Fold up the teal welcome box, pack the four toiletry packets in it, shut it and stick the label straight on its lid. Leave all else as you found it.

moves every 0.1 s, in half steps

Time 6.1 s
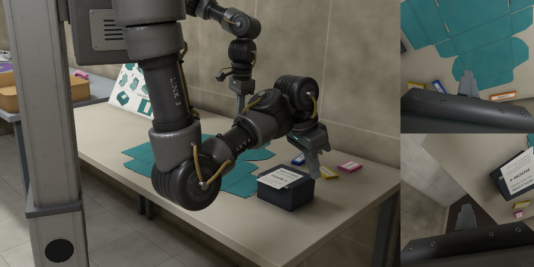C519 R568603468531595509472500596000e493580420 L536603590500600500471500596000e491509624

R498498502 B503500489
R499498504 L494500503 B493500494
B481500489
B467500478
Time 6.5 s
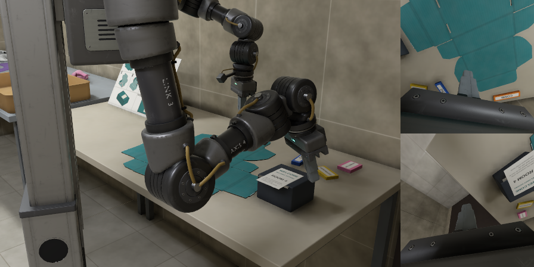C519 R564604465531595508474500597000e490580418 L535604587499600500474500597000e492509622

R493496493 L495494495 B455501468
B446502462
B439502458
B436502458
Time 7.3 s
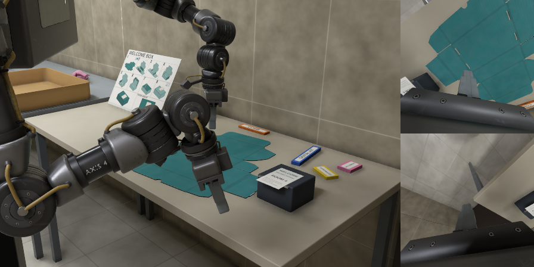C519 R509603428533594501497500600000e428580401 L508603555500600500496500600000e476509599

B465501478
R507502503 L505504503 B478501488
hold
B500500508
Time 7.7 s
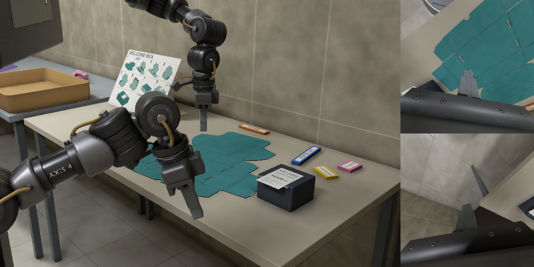C519 R500603425533594500500500600000e414580399 L503603551500600500500500600000e471509595

R506504501 B501500521
B501500533
R496498503 L494498503 B500500543
B500500554
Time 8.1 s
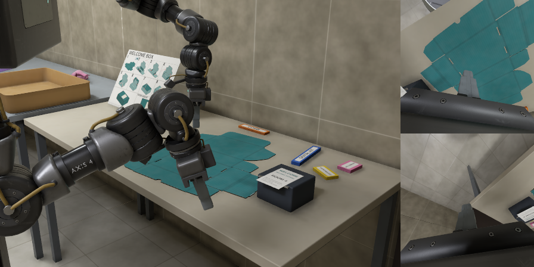C519 R505603437532595504490500599000e421580402 L495603563500600500489500599000e461509602

R499498504 L497500505 B500500563
B500500569
L500500502 B500500575
R500500500500498500500 B500500579
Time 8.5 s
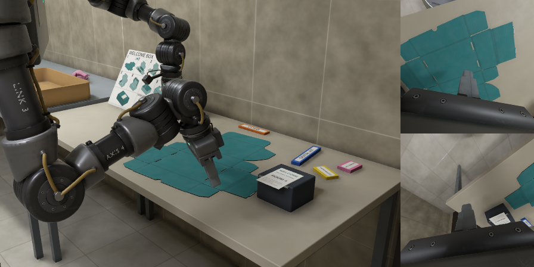C519 R509603463531595510469500595000e434580411 L473603584500600500469500595000e433509615

B500500580
B500500580
B500500576
B500500572
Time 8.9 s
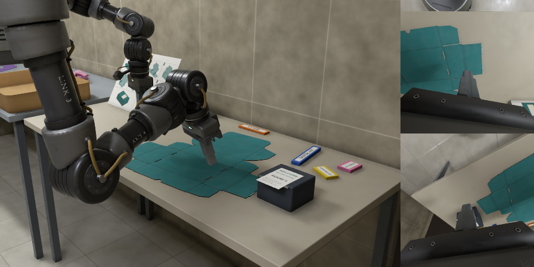C519 R507603493528595517448500585000e446580424 L445603602500600500448500586000e399508623

B500500567
B500500559
B500500549
L502500498 B500500538
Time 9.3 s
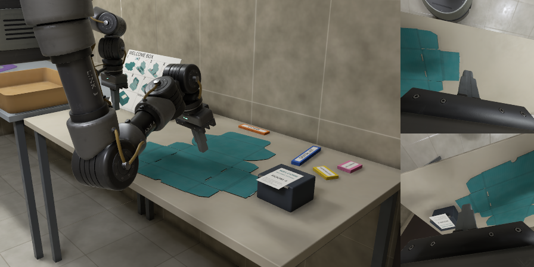C519 R502603513525595521434500575000e454580436 L422603611500600500435500576000e372508623

R502500498 B500500527
B500500515
R503500495500502500500 L504498499
R501500496
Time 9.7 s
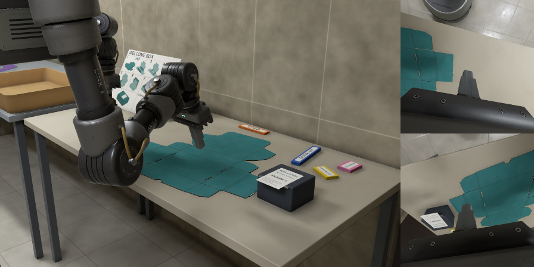C519 R501603517524595522432500573000e456580440 L417603612500600500432500573000e364509622

L502500500
hold
hold
hold
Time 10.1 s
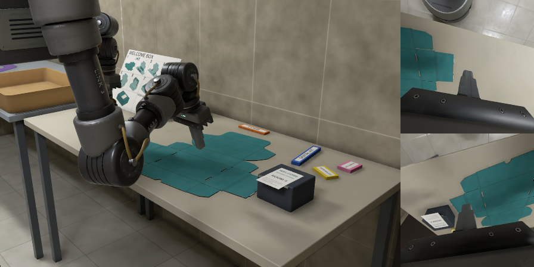C519 R501603517524595522432500574000e456580440 L418603612500600500432500573000e364509622

hold
R500510500e500510500 L500510500e500510500
R500524500e500524500 L500524500e500524500
R500536500e500536500 L500536500e500536500
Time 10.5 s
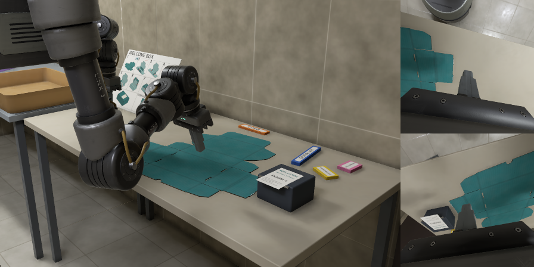C519 R501606517524595522432500574000e456582440 L418606612500600500432500573000e364511622

R500532500e500536500 L500532500e500534500
R500520500 L500518500
hold
hold
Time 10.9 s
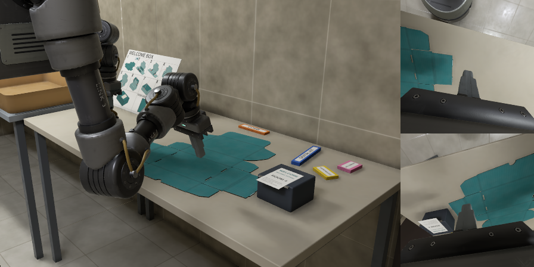C519 R501609517524595522432500574000e456586440 L418610612500600500432500573000e364515622

hold
hold
hold
hold
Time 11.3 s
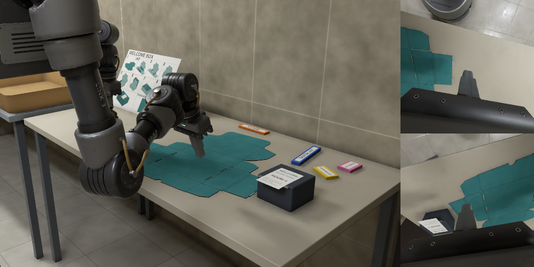C519 R501610517524595522432500574000e456586440 L418610612500600500432500573000e364515622

L502500500500502500500
L506500501502508500500
L510500503502514498500
L515500504502522498500
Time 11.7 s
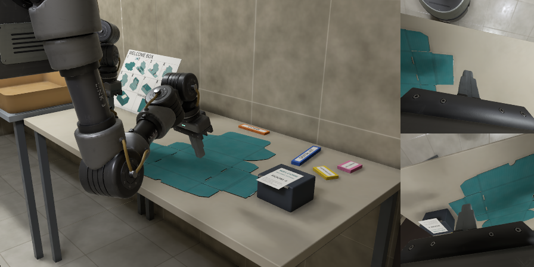C519 R501610517524595522432500574000e456586440 L419610612501600501437500577000e365515622

L517500506504528497500
L521500507505536495500e508508497
L523500509505542495500e506510497
L527500508505548495500e510510497
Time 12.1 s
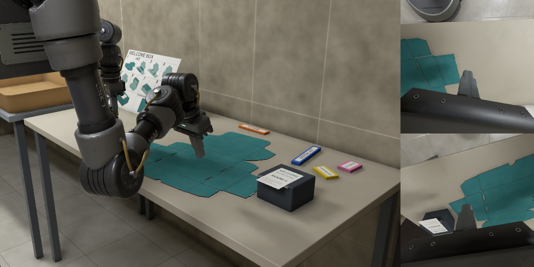C519 R501610517524595522432500574000e456586440 L423610614503600503458499591000e366516622

L532498510508552497500e514506496
L536498511510556497500e515510494
L536498511512560496500e515510494
L538500511514566496500e515510494
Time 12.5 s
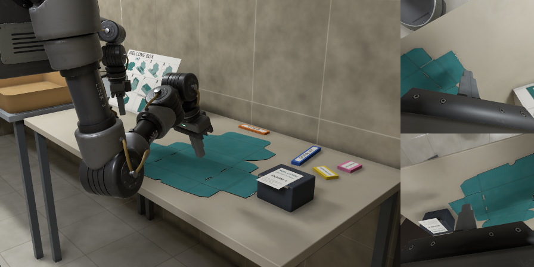C519 R501610517524595522432500574000e456586440 L430610616508599507495493600000e369517621

L540498512514570498500e518504495
L542496514516572500500e519508493
L544496514518574499500e521508493
L544496512518576501500e517508494
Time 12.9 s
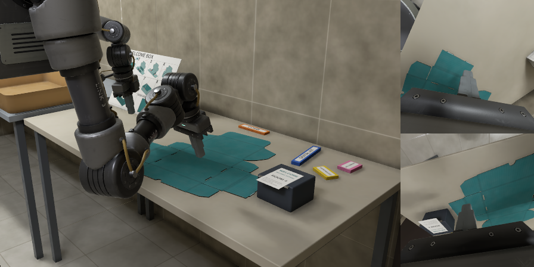C519 R501610517524595522432500574000e456586440 L438609618513598513541483590000e373519620

L542496512519578503500e517508494
L544494512521578505500e519512491
L542496512523576505500e519512491
L542494512523576507500e519510491
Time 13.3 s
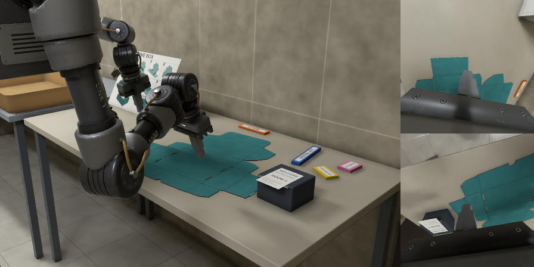C519 R501610517524595522432500574000e456586440 L446608621518597518580475555000e377521618

L540494511523574507500e517510492
L538494511523572509500e515508492
L536496509524570511500e515508492
L534494509524568511500e517508492
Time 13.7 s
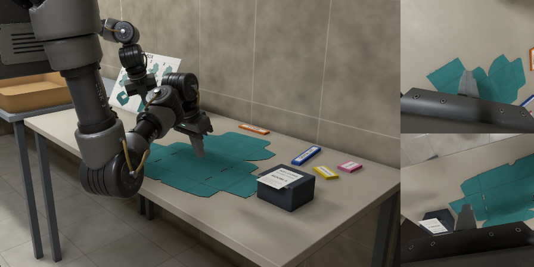C519 R501610517524595522432500574000e456586440 L454607623521595523597476507000e381522616

L531494508522562511500e515508492
L529494508520558511500e513508492
L527496506520554511500e513508492
L523496507520550511500e511508492
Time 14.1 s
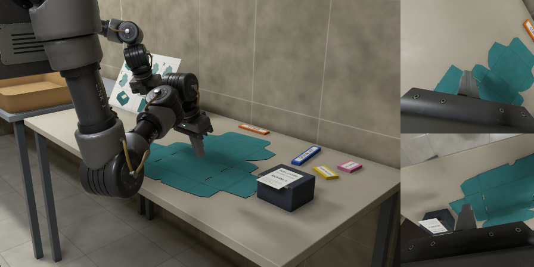C519 R501610517524595522432500574000e456586440 L459606624524593527593485468000e384524615

L521498505518546510500e509508493
L519496503516540510500e507504495
L515496504513532508500e507504495
L512496502511528507500e506504497
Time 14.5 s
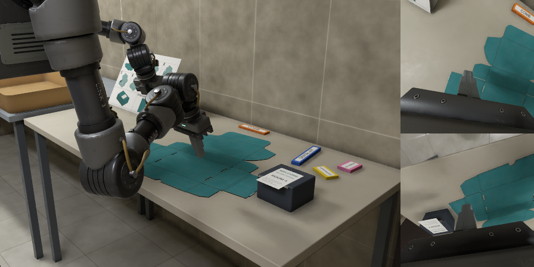C519 R501610517524595522432500574000e456586440 L462606625525592530583495444000e386525613

L510498503509522505500e504504497
L507500503507516505500e504504497
R500498500 L504498501505510503500
L502500500
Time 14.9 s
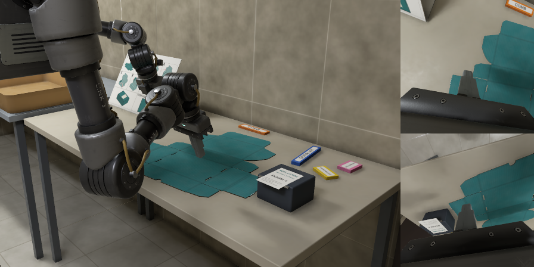C519 R501609517524595522432500574000e456586440 L464606626526591531576500436000e387525613

hold
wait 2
R503498504500498498500
R506496513499488494500
R512492531498474486500
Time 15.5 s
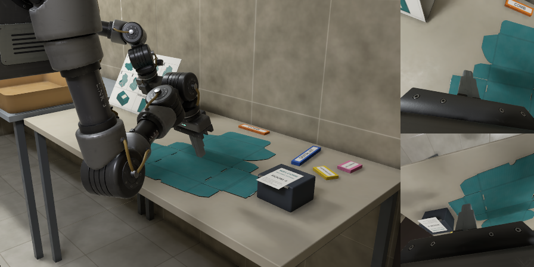C519 R501609518525594522430502572000e457586440 L464605625526591531576500436000e387525613

R519486552497456476500e540490512
R526480571495438464500e561484516
R528474587492424455500e572478520
R532472596486410447500e580472525
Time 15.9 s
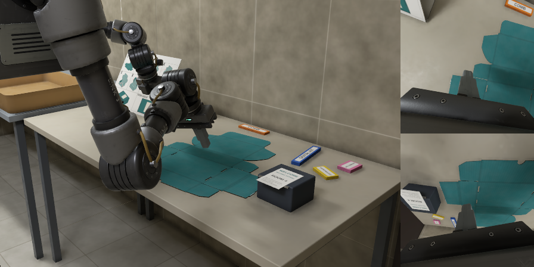C519 R506606530535589530411521541000e467583443 L464606626526591531576500436000e387525613

R533472602481400438500e589464528
R535474602474392429500e595456527
R536480594467388422500e600448524
R540486583460386419500e600440522
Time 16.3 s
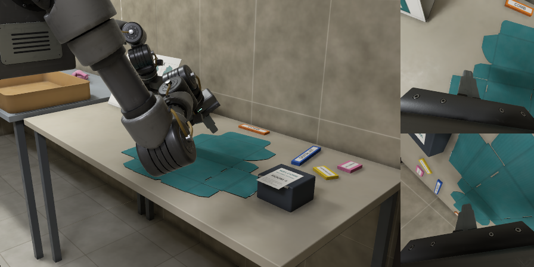C519 R512601549547576545425561473000e485575449 L464606626526591531576500436000e387525613

R546496566456390417500e597434517
R556502551452394416500e592426511
R565510531448400417500e588424506
R573512514446408421500e581422503
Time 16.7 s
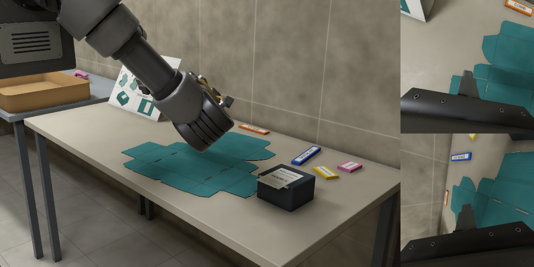C519 R522601560550565557501565424000e503561452 L464605626526591531577500436000e387525613

R578514497447418427500e572424498
R583514486451430436500e562428493
R580512477456440446500
R571508474461452455500
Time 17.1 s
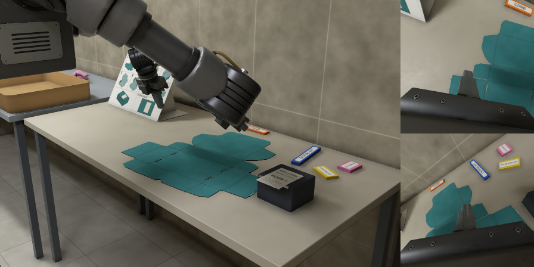C519 R538604558550562560561524424000e516548451 L464606626526591531576500436000e387525613

R557504476469464466500
R540502482479476479500
R523500489488488488500
hold
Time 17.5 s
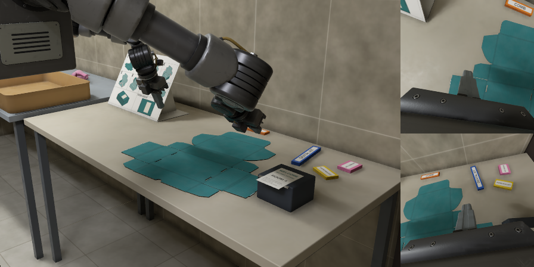C519 R546604555550563559576500435000e520541450 L464606625526591531576500436000e387525613

hold
R500500500
hold
R500502500 L500502500
R498528500 L500526500
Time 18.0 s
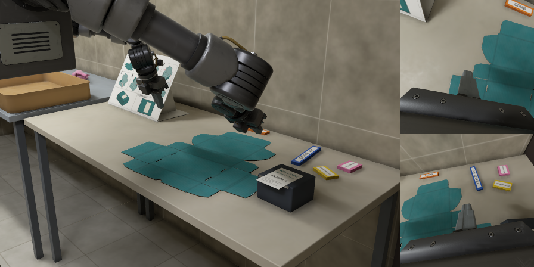C519 R547605555551563559576500435000e520541450 L464606626526591531577500436000e387525613

R498560500 L500560500
R498586500 L498586498
R502586500 L500588500
R500562500 L500562500
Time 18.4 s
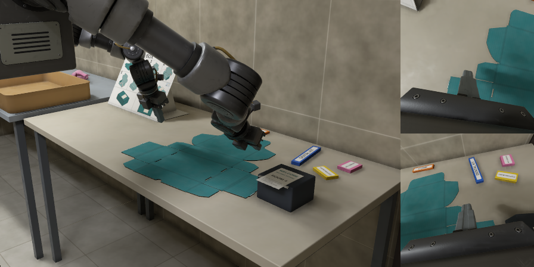C519 R547620555550563559576500435000e515547454 L464621626526592531576500436000e388532609

R500528498 L500528500
hold
R498500498
hold
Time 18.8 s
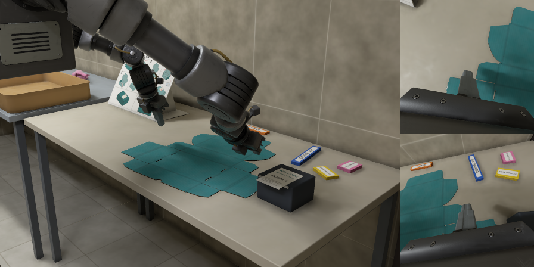C519 R547622554551563559576500435000e514549455 L464623625526591531576500436000e388534608

R500510500 L500512500
R502534500 L502536500
R502558500 L502558498
R502570500500498500500 L504568497
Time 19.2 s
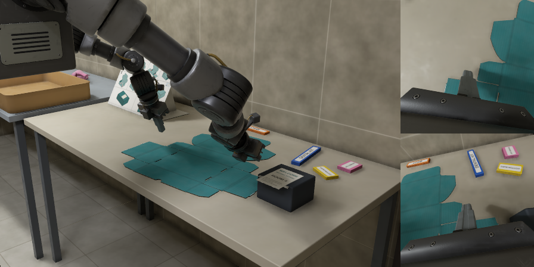C519 R547629555550563559576500435000e511551457 L464630625526592531577500436000e389537606

R504562497 L502562500
R502544498 L502546498
R500528498 L500528500
R498520498 L500518498
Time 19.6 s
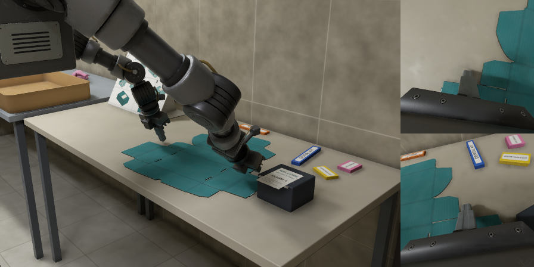C519 R547638554550563560577500436000e506556461 L464639625526591531576500436000e392542601

R500514498 L498514498
L500508500
R500502502
L500500500
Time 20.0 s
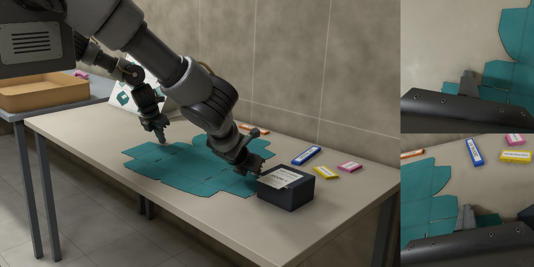C519 R547639554550563559577500436000e505557462 L464640625526591531577500436000e393543600

hold
hold
R500504500 L500504500
R500508500 L500508500
L500508500
